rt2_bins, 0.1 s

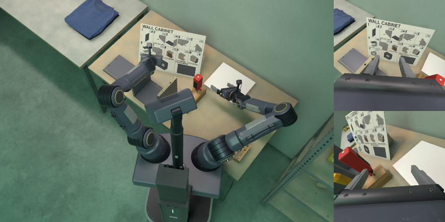R 524 -168 163, 66 59 -47, 47 -81 -36, 110. L 535 219 377, 76 2 -65, 3 -100 0, 50. Base. Camera -552 -105 1924, 44 11 -89, 17 -98 -4

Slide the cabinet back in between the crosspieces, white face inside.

0 138 113 125 145 130 117 1 128 128 128 128 128 128 139 128 128 128
